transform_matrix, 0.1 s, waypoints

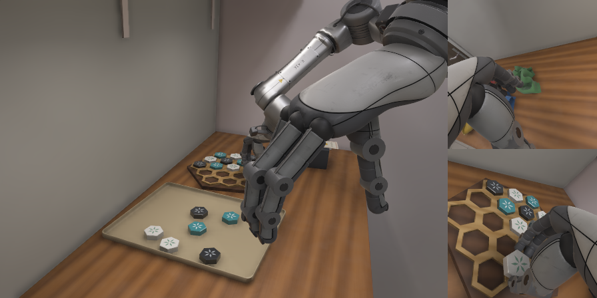R 361 -697 56, 0 0 -100, 12 -99 0, 37, tips 14 24 134, 26 77 135, 7 77 135, -11 45 62. L 613 5 351, 0 0 -100, -100 0 0, 104, tips 9 10 133, 25 -112 135, 6 -113 135, -11 -113 131. Base. Camera 793 253 514, -31 -88 -36, -95 32 4
right matrix: 0.993 0.118 0.001 0.361 0.118 -0.993 -0.001 -0.697 0.000 0.001 -1.000 0.056; gripper: 0.037; thumb: 0.014 0.024 0.134; index: 0.026 0.077 0.135; middle: 0.007 0.077 0.135; ring: -0.011 0.045 0.062
left matrix: 0.000 -1.000 -0.002 0.613 -1.000 0.000 0.002 0.005 -0.002 0.002 -1.000 0.351; gripper: 0.104; thumb: 0.009 0.010 0.133; index: 0.025 -0.112 0.135; middle: 0.006 -0.113 0.135; ring: -0.011 -0.113 0.131
base: 0.000 0.000 0.000

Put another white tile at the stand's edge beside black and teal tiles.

right matrix: 0.996 0.090 0.000 0.346 0.090 -0.996 -0.001 -0.704 0.000 0.001 -1.000 0.053; gripper: 0.022; thumb: 0.014 0.032 0.133; index: 0.025 0.073 0.134; middle: 0.007 0.073 0.134; ring: -0.011 0.045 0.063
left matrix: 0.000 -1.000 -0.001 0.614 -1.000 0.000 0.001 0.005 -0.001 0.001 -1.000 0.351
base: 0.001 0.000 0.000
